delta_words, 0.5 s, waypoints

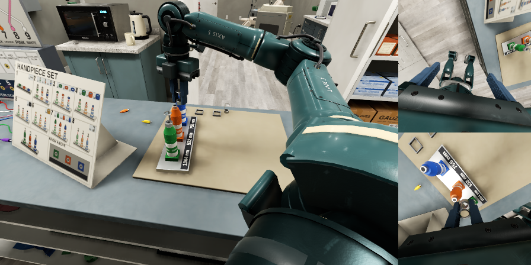R -58 260 497, -1 100 0, 85 0 -53, 21. L -241 54 129, 0 100 0, 68 0 73, 110. Base. Head -47 38. Camera 455, 0 62 79, 100 0 0

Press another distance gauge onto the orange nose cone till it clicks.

R left 24 up 9 away 13 tipaway 0 close 21 L right 0 tipaway 0 B500500500
